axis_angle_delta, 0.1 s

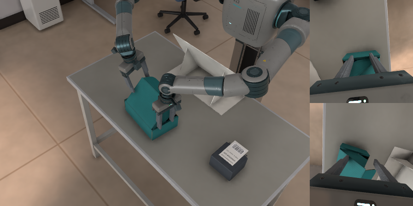R 628 -219 150, -20 13 -97, -98 -7 19, 100. L 685 15 90, 0 -2 -100, 99 -14 0, 63. Base. Camera 1396 642 1285, -48 -47 -75, -71 71 1

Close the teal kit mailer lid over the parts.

right position: -0.2 1.8 0.3; rotation: -0.08 0.23 -0.97 9.6; gripper: 10.0
left position: -0.1 0.0 -0.8; rotation: 0.85 -0.03 0.53 0.1; gripper: 6.3
base: 0.0 0.0 0.0
